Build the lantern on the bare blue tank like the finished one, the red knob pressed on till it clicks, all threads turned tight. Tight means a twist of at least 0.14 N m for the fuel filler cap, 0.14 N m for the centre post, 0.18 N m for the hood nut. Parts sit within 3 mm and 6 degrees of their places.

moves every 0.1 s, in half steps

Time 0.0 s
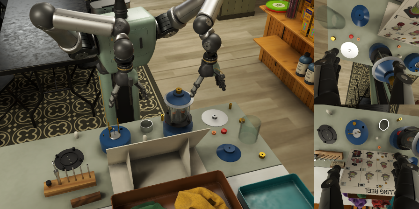C539 R462706513501600500590499543126t500425645i523574647m500574647r477574647e389625532 L548717540499600501410500456126t500576645i523426647m500426647r477426647e563631613

R498502502 L498502502
R498498502 L498498502
R500490502e504488501 L500490502e496488497
R500480502e504476501 L500480502e496476497
R497470504e504464501 L498470502e496464497
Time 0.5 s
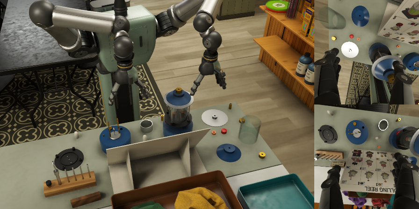C539 R462703513501600500590499543126t500425645i523574647m500574647r477574647e389622532 L548714540499600501410500456126t500576645i523426647m500426647r477426647e563629613

R497462504e504458503 L497462504e496458497
R498452502e503454505 L497452504e494454497
R500452502e505454505 L500450502e494454499
R500458502e506456503 L500456502e494456497
R500460502e504458501 L498460502e497458495
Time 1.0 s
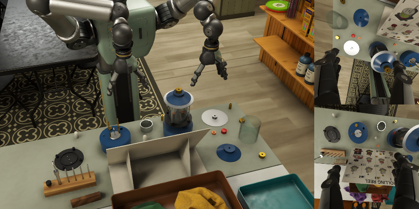C539 R462690513501600500590499543126t500425645i523574647m500574647r477574647e389611533 L548701540499600501410500456126t500576645i523426647m500426647r477426647e562617613

R498462502e504458501 L498462502e497458495
R498460502e504456503 L498460502e496456497
R497462504e504456501 L497462504e496456497
R497460504e504456501 L497460504e496456497
R499458504e504456501 L500458502e496456497
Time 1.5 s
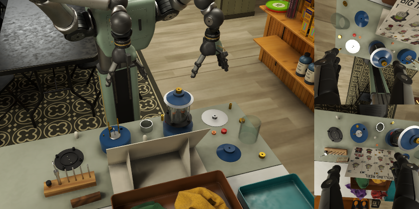C539 R462680513501600500590499543126t500425645i523574647m500574647r477574647e389600533 L548691540499600501410500456126t500576645i523426647m500426647r477426647e562606613

R500458502e504456503 L500458502e496456497
R498462502e504458501 L500462502e497458495
R498462502e504458501 L498462502e497458495
R498462502e504456501 L498460502e496456497
R499458504e504456503 L497458504e496456497
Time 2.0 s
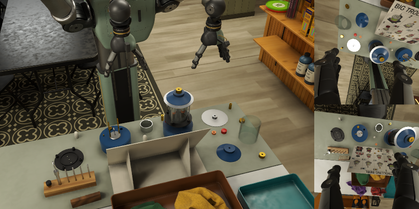C539 R462668513501600501590499543126t500425645i523574647m500574647r477574647e389588533 L548679540499600501410500456126t500576645i523426647m500426647r477426647e562595613

R499460504e504458501 L497460504e496458497
R497462504e504458501 L497462504e497458495
R498462502e504456501 L500462502e497456495
R498460502e504456501 L500460502e497456495
R500464502e504458499 L498464502e497458495
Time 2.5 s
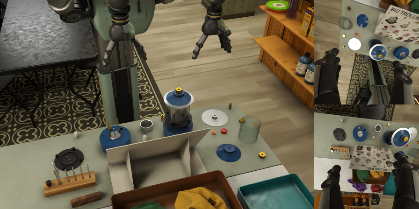C539 R462657513501600500590499543126t500425645i523574647m500574647r477574647e389577533 L548667540499600501410500456126t500576645i523426647m500426647r477426647e562584613

R500472502e505460497 L498472502e499462494
R498482502e504472499 L498482502e499472494
L500492502
hold
hold
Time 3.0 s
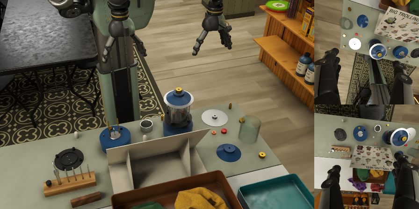C539 R462654513501600501590499543126t500425645i523574647m500574647r477574647e389572532 L548664540499600501410500456126t500576645i523426647m500426647r477426647e563578613

hold
L497500504
hold
Lr500496498
Lr500487494
Lr500482490
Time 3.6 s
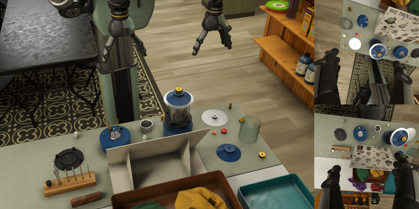C539 R462653513501600500590499543126t500425645i523574647m500574647r477574647e389572532 L548664540499600501410500456126t500576645i523426647m500426647r477422645e563578613

Lr500476485
hold
Lr500488491
hold
hold
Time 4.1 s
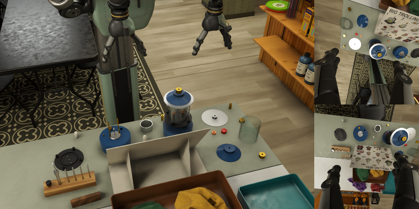C539 R462653513501600500590499543126t500425645i523574647m500574647r477574647e389572532 L548664540499600501410500456126t500576645i523426647m500426647r477398630e563578613

hold
Ri500504498r500504498
Ri500513494r500513494
Ri500519490r500519490
Ri500524485r500524485
Ri500518487r500518487
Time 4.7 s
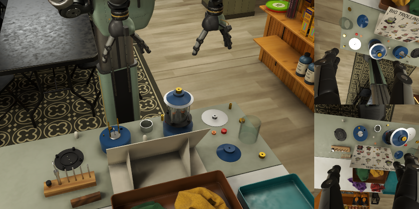C539 R462653513501600500590499543126t500425645i523594636m500574647r477594636e389572532 L548664540499600501410500456126t500576645i523426647m500426647r477398629e563578613

hold
Ri500505496r500505496
hold
Rt500502500i500501499m500499500r500501499
R498504502t500505500m500495500
R496510497500502500500t500508500m500492500
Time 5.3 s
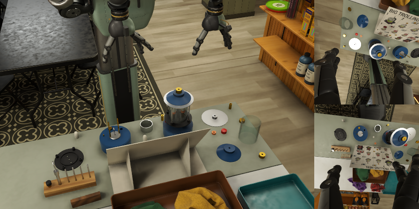C539 R462653513501600500590499543126t500426645i523602629m500572647r477602629e389572532 L548664540499600501410500456126t500576645i523426647m500426647r477398629e563578613

R495520493500504500500t500510500m500490500
R492528486500504500500t500511500m500490500
R490538480500506500500t500509500m500489500
R488546475498508500500t500507500m500489500
R487556471498510500500t500506499m500489499
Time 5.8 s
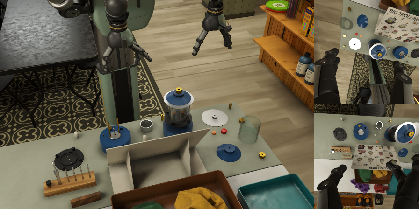C539 R460663507500600500593500538097t500440646i523602629m500554647r477602629e389576528 L548664540499600501410500456126t500576645i523426647m500426647r477398629e563578613

R486562469500510500500t500506499m500489499
R484564466500512500500t500507500m500489500e503528476
R484566464500512500500t500508500m500489500e502526478
R486566465498512498500t500508500m500488500
R486566467498512500500t500509500m500488500
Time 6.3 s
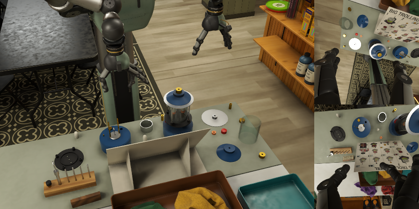C539 R457681497501600500596499527071t500449645i523602629m500538646r477602629e389585521 L548664540499600501410500456126t500576645i523426647m500426647r477398629e563578613

R484564466500510500500t500509500m500488500e502546470
R486564465500510500500t500509500m500488500e500550469
R486564465498512500500t500509500m500495500
R486564467498512500500t500509500m500495500e503546476
R486562469498510500500t500510500m500496500e499554475
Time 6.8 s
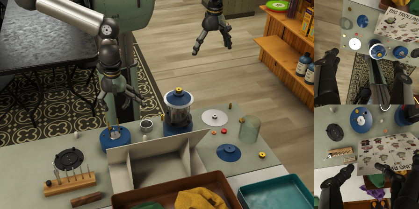C539 R453698487500600500599500517048t500461645i523602629m500527647r477602629e389598513 L548664540499600501410500456126t500576645i523426647m500426647r477398629e563578613

R488558469498510500500t500511500
R489548473500508500500t500512500m500498500
R492538480500506500500t500509498i500499501m500486496r500499501
R494528487498506500500t500501499i500501500m500500501r500501500
R496520491t500502500m500502501e502520492
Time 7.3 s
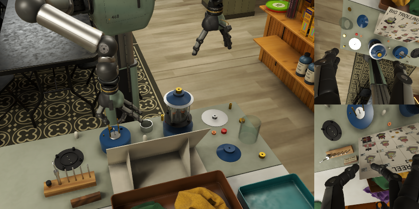C539 R451709480500600500599500510029t500472644i523603629m500519646r477603629e389607510 L548664540499600501410500456126t500576645i523426647m500426647r477398629e563578613

R497514495t500502501e499518494
R496510497500502500500m500503500e499514496
R498508500t500502500e503512496
Re502504498
R500502502
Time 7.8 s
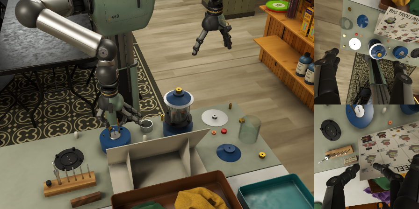C539 R450711479500600500600500509032t500474645i523603629m500524646r477603629e389611508 L548664540499600501410500456126t500576645i523426647m500426647r477398629e563578613

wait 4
R497502504
hold
hold
hold
B500497497
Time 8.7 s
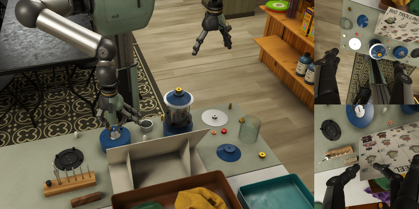C539 R450711479500600500600500509031t500474645i523603629m500524646r477603629e388611508 L548664540499600501410500456126t500576645i523426647m500426647r477398629e563578613

B499486489
B498471477
B497457466
R478506496 B496450459
B496449459
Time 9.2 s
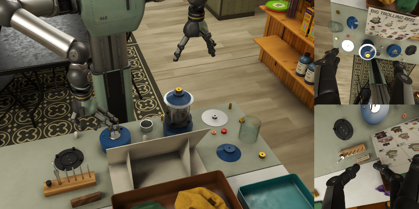C539 R421711474500600500600500500031t500474645i523603629m500524646r477603629e361611508 L524664524499600501406499465126t500576645i523426647m500426647r477398629e544578595

B496454464
B498466473
B499483486
hold
hold
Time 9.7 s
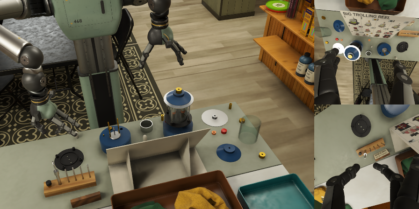C539 R392711471501600500600499491032t500474645i523603629m500524646r477603629e338611510 L499664513500600501404500473126t500576645i523426647m500426647r477398629e528578583

hold
hold
hold
hold
hold
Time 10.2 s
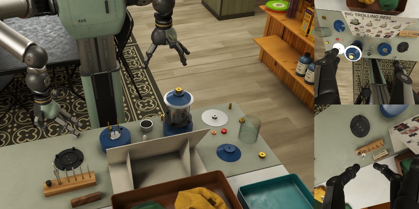C539 R393711471500600500600500491032t500474645i523603629m500524646r477603629e337611510 L500664513500600501404500473126t500576645i523426647m500426647r477398629e528578582

hold
hold
L507504505
L507510507500498500500t500496500i500504500m500504500
L514522513500496500500t500492500i500507500m500507500
